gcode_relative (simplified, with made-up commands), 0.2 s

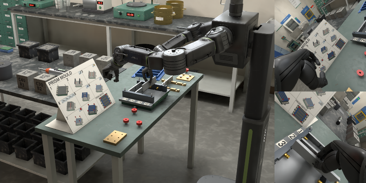R 540 -6 926, -16 -1 -99, 99 0 -16, 3, tips 13 30 104, 19 45 105, 5 45 105, -8 36 47, -18 35 42. L 533 405 1080, 0 -1 -100, -97 26 0, 11, tips 14 -23 91, 14 -56 92, 6 -37 62, -8 -34 56, -18 -33 50. Base. Camera -427 1887 1815, 44 -80 -41, -88 -48 -1

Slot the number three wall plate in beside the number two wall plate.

T1 G91 G1 X0.2 Y1.4 Z-2.1 A0.0 B0.0 C0.0 S0.0
T2 G91 G1 X0.0 Y0.0 Z0.0 A0.0 B0.0 C0.0 S11.2
